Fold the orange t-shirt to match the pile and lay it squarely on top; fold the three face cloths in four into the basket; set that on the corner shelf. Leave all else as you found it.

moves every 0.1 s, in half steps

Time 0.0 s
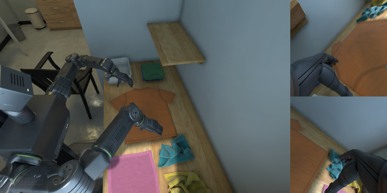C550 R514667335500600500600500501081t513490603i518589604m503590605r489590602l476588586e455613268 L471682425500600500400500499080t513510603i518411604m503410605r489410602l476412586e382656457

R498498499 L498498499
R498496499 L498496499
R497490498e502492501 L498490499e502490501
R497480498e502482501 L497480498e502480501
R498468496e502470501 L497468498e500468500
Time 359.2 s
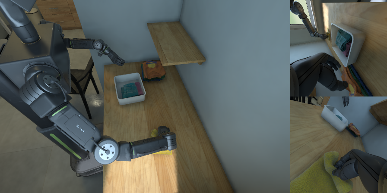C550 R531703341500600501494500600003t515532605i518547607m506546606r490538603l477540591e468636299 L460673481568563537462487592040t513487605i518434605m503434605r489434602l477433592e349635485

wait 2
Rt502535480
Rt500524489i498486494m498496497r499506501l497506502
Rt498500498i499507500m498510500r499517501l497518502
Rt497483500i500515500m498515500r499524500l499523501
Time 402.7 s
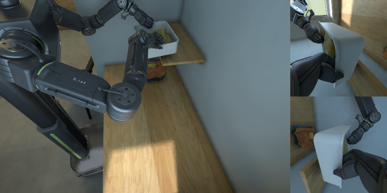C550 R525600419578558523474496597000t513535604i518545605m504546605r489546603l476543592e489580313 L513600478575558533466490594000t513465604i518453605m504453605r490454602l477455592e410607487

R550498516499502504500 L554498517499502504500
R550500516499502504500e512478531 L554500517499502504500
R550500516500502507500 L554500517498502506500
R549500518500502507500 L554502517498500506500t501483492i500505498m500507496
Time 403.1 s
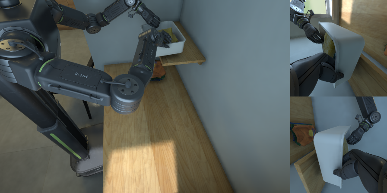C550 R536601423575562522475496597000t513535604i518545605m504546605r489546603l476543592e491576318 L525601481573561531468489594000t513464604i518453605m504453605r490454602l477455592e419602485

R549502518 L554502517498500506500
R549502518499502504500 L553502518499500504500
R549504518499502504500 L554502517499502504500
R549502518499502504500 L554502517
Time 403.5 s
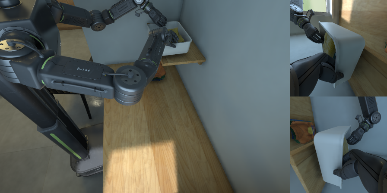C550 R545602426574564521476496597000t513535604i518545605m504546605r489546603l476543592e492574325 L535602485571564530470489595000t513465604i518453605m503454604r490454602l477455592e429596482

R552502517499502504500 L554502517499500504500
R550502516499502504500 L551504514
R544504514500502503500 L545504513500500503500
R533506512 L536504511
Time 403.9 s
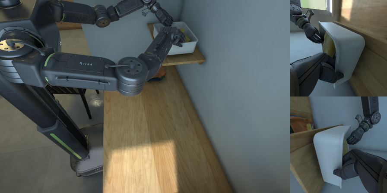C550 R555603429572567520477495597000t513535604i518545605m504546605r489546603l476543592e493572332 L544603488569566530470488595000t513465604i518453605m503454604r490454602l477455592e438588478

R523508509 L526506509500500500500
R514508505 L517508504
R507510505 L508510503
R502508501 L503508500
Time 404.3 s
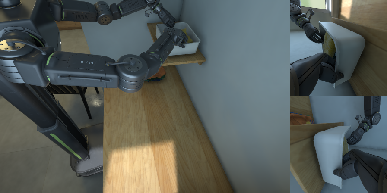C550 R558605431572566520477495597000t513535604i518545605m504546605r489546603l476543592e493573337 L548605489569566530471488595000t513465604i518453605m503454604r490454602l477455592e443582475

L497504498500500500500
L495500497
hold
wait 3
R496500499 L495498497
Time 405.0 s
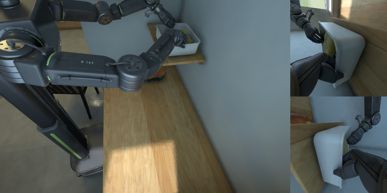C550 R558606431572566520478495597000t513535604i518545605m504546605r489546603l476543592e493573337 L548606490569566529471488595000t513465604i518453605m503454604r490454602l477455592e443582474

R496502499 L495500497
R494504498 L495504497
R495504497 L495504497
R495504497 L495504497
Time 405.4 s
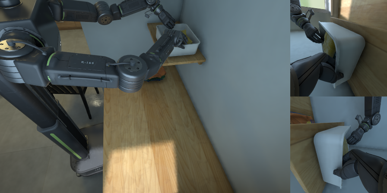C550 R558607431572566520478495597000t513535604i518545605m504546605r489546603l476543592e493573337 L548607490569566529471488595000t513465604i518453605m503454604r490454602l477455592e443582474

R497504498i498490496m500494496r501496499 L495504497
hold
hold
hold
hold
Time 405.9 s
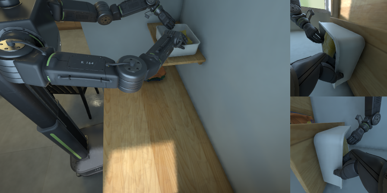C550 R558608431572566520477495597000t512535604i516545605m504546604r489546603l476543592e492574337 L548608490569566529471488595000t513465604i518453605m503454604r490454602l477455592e443582474

hold
R496500499 L495500497
R496502499 L495502497
hold
hold
L497502498
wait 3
R497500498t502515494i501492497m500496498 Lt502487495i500503499m500505498r500502499
R498500496t501505498i500497499m500499499r500499500 L497500498t501495499i500501500m500502500r500501500
R497498493t500499500i500501500m500501500r500501500l500501500 Lt500501500i500499500m500499500r500499500
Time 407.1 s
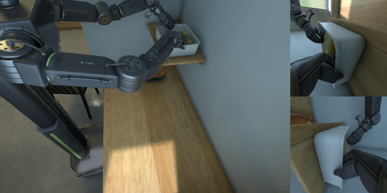C550 R558608431572566520477495597000t512534604i517545605m503546605r489546603l476543592e492574338 L548608489569566529471488595000t512465604i518453605m503454604r489454602l477455592e443582474

Rt500499500m500501500r500501500l500502500 Lt500501500i500499500m500499500r500499500l500498500
Rt500498500i499502500m500502500r500502499l500503500 Lt500502500i500498500m500498500r500498500l500497500
Rt500498500i499502500m500502500r500502499l500503500 Lt500502500i500498500m500498500r500497500l500496500
Rt500493500i500505500m500505500r500504500l500506500 Lt500507500i500494500m500494500r500493500l500493500
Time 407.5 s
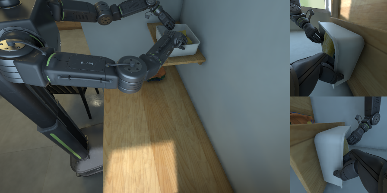C550 R558608430572566520478495597004t512532604i516549605m503549605r489549603l476546592e492574337 L548608490569566529471488595004t512467604i518451605m503451605r489451602l477452592e443582474

Rt501489500i501511499m500510500r501508499l500512500 L495496497t500513500i500489500m500489500r500492500l499488500
Rt501491500i501508500m500508500r500508499 Lr500491500l499489500
Ri501504500m500504500l501508500 Li499495500l500492500
Lm500498501r500496500l501496500
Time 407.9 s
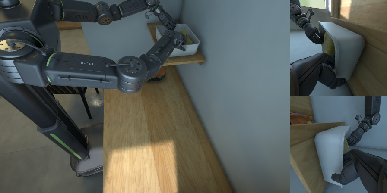C550 R558608430572566520478495597023t512522604i517557605m503558605r489557602l477558592e492574337 L548608489569566530471488595026t512479604i518441605m503441605r489442602l476440592e443582474

hold
R494494498i501500500 L495492497
R494486498 L492484497
R490476497 L490474497
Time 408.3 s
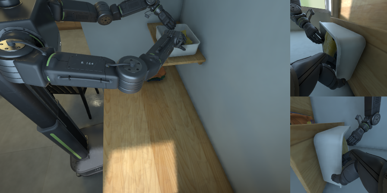C550 R558607430572566520478495597023t513522604i518557605m503558605r489558602l477559592e493574336 L548607489569566530471488595027t512480604i517441605m503440606r489440602l477438592e443582474

R487468498 L485468497
R482462497 L480464498
R479462495 L478462496
R477464494e502480487 L476464495500500497500
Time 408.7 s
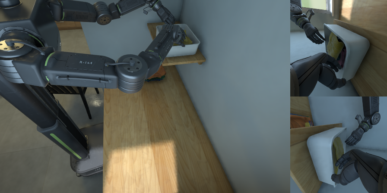C550 R556601430572566520478495597023t513522604i518557605m503558605r489558602l477559592e493571335 L546601489569566530471488595027t512480604i517441605m503440606r489440602l477438592e441583476

R473468493501500496500e503482485 L474466496501500496500
R470470493502500494500 L470470493502500494500
R466474493501500491500 L466472493501500491500
R464476492501500491500 L463476493501500491500
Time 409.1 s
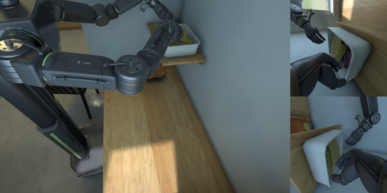C550 R551595429575563520478495597023t513522604i518557605m503558605r489558602l477559592e493569331 L540595489572563530470489595027t512480604i517441605m503440606r489440602l477438592e437587480

R465478490501500491500 L463478493501500491500
R469484492502500494500 L469484492500500493500
R476488493501500496500 L476490495
L486494495500500497500
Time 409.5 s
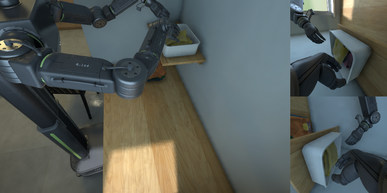C550 R546593428577560520478496597023t513522604i518557605m503558605r489558602l477559592e493569327 L536593488574560531469490595027t512480604i517441605m503440606r489440602l477438592e432591483

R492498497
hold
hold
hold
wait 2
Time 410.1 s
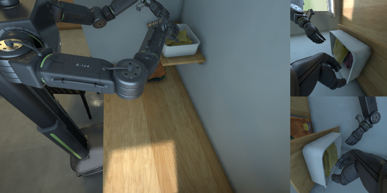C550 R546593428577560520477496597023t513522604i518557605m503558605r489558602l477559592e493569327 L535593488574560531469490595027t512480604i517441605m503440606r489440602l477438592e431592483

R497498498 L497498498
R495498497
L497498498
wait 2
R490498497t500496500i500503500m500503500r500503500l500503499 L488498496501500498500t500503500i500497500m500498499r500498500l500497500
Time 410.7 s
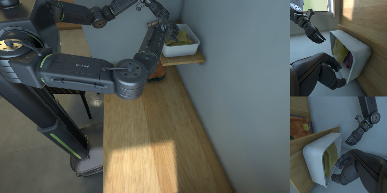C550 R545593428577560520477496597023t513522604i518557605m503558605r489558602l477559592e493569326 L535593488574560531469490595027t512480604i517441605m503440606r489440602l477438592e431592483

R481498496501500498500t500491500i500509500m500508500r500509500l500509499 L480498493t500509500i500492500m500492499r500492500l500492500
R469498492t500486500i500514500m500513500r500513500l500514500 L468498490t501514500i500487500m500487500r500488500l500487500
R460500491501500496500t500483500i500516500m500516500r500516500l500516499 L460498486500502497500t501517500i500484500m500484500r500484500l501487499
R450500487501500496500t500482500i500517500m500518500r500515500l500514497 L450498484501502496500t500518500i500482500m500483500r500483500l501488496
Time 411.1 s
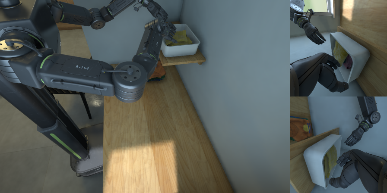C550 R541593427578559521477496597050t512508605i518571605m503571605r489571602l477574592e493570324 L531593487575559531469490595053t513493605i517427605m503427605r489427602l477425592e427595484

R442500485501500496500t500483499i500514500m500518500r500515500l500512495 L444500482502500494500t500517499i500484499m500483500r500485500l500488495
R436500483501500496500t500487498i500510499m500513500r500513500 L436500479502500494500l499490495
R431500483502500494500i500506499r500509500l499506497 L433498477502500494500i500495499r500494500
R430500482502500494500i500504499 L430500474501500496500
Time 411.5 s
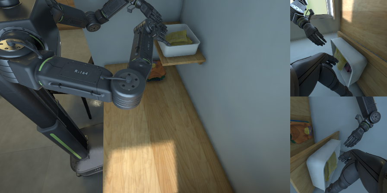C550 R531593425580557521477496597081t512491603i518587605m503589605r489589602l477586587e491574320 L521593484577555531469490595080t513510603i517411604m503411605r489412602l476413586e418601487

R430500482502500494500l500502499 L431502473501500496500
R431508480 L433508469
R431518476 L434516468
R434530472e489522477 L438530466e445532495
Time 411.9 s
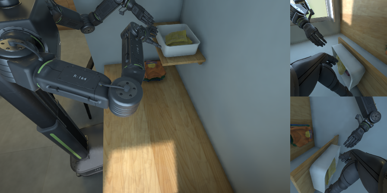C550 R519594422581554522477496597081t512490603i518589604m503589605r489590602l477588586e490578316 L509594479578554532468490594080t513510603i517410604m503410605r489410602l476412586e407605489

R438540470 L440538464
R444546472 L444546465
R447550474 L448550470
R453554476499500502500 L453552476499500502500
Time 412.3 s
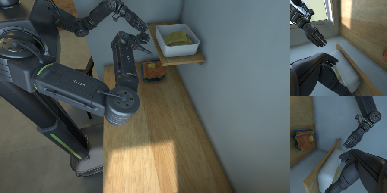C550 R510600418581554522477495597081t512490603i518589604m503589605r489590602l477588586e487583312 L500600474578554532469490594080t513510603i517410604m503410605r489410602l476412586e396611488

R456554479498500503500 L457552481499500504500
R461558482498500506500 L462556485498500506500
R466560483498500506500 L465560487498500506500
R470560486498500506500 L469560488498500506500
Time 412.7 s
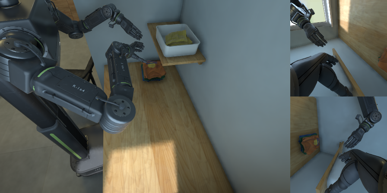C550 R502612414580556521477496597081t512490603i518589604m503589605r489590602l477588586e483590309 L492612471577556531469490595080t513510603i517410604m503410605r489410602l476412586e387614487

R475558487498500506500 L473558490e467516484
R478552489 L479552492501502506500e474516484
R484546491499500504500 L482546494499500504500e480512486
R487536493 L488536496499500504500
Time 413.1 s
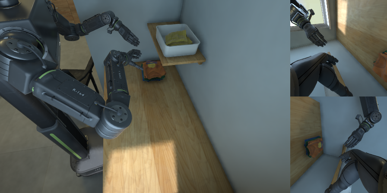C550 R498621412578559521477496597081t512490603i518589604m503589605r489590602l477588586e480595307 L488621470575558531469490595080t513510603i517410604m503410605r489410602l476412586e381617484

R492528494 L491528496
R495516497 L494516498
hold
hold
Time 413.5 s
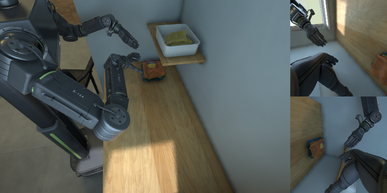C550 R497625412578560521477496597081t512490603i518589604m503589605r489590602l477588586e479597307 L487625469575559530469490595080t513510603i517410604m503410605r489410602l476412586e379617483

hold
hold
hold
R498498499
R500498500
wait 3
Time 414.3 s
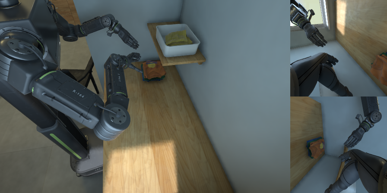C550 R498625412578560520477496597081t512490603i518589604m503589605r489590602l477588586e479597307 L487625470575559530469490595080t513510603i517410604m503410605r489410602l476412586e379617483

hold
hold
hold
hold
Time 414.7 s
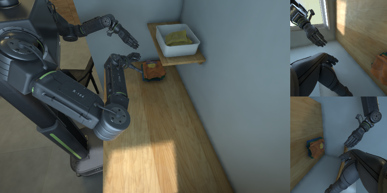C550 R498625412578560521477496597081t512490603i518589604m503589605r489590602l477588586e479597307 L487625470575559530469490595080t513510603i517410604m503410605r489410602l476412586e379617483

hold
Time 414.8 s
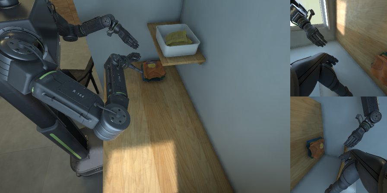C550 R498625412578560521477496597081t512490603i518589604m503589605r489590602l477588586e479597307 L487625470575559530469490595080t513510603i517410604m503410605r489410602l476412586e379617483

hold
hold
hold
hold
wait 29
done
